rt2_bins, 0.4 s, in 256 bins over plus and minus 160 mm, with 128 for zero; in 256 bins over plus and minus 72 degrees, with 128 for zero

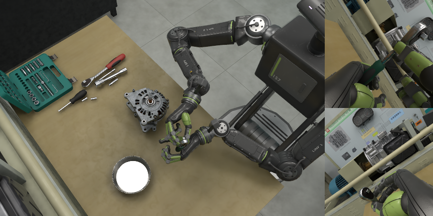R 563 -76 1015, 48 85 -23, 88 -47 10, 3, tips 16 37 124, 24 57 125, 2 54 125, -10 43 56, -22 42 51. L 598 -139 929, 63 -78 4, -77 -62 13, 6, tips 15 -36 123, 22 -52 95, 5 -63 108, -12 -60 104, -25 -49 92. Camera 855 181 1968, -30 -37 -88, -76 65 -1

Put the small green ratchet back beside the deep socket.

0 130 117 162 125 134 122 255 128 128 128 128 128 128 129 130 130 128 128 128 128 128 128 122 132 109 131 124 126 225 128 129 129 128 127 132 128 125 132 128 125 132 126 124 132
